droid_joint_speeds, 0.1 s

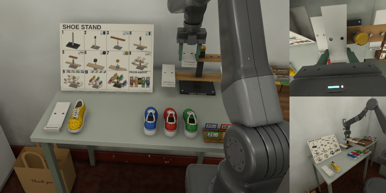R joints -16 46 69 0 64 17, 637 99 182, 0 0 -100, -1 -100 0, 57. Torso joints 453. Base. Camera -324 223 687, 80 5 -60, 6 -100 0

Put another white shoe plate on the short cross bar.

[0.00, 0.00, 0.01, 0.00, -0.01, 0.00, 0.58, 0.000, 0.000, 0.000, 0.00]
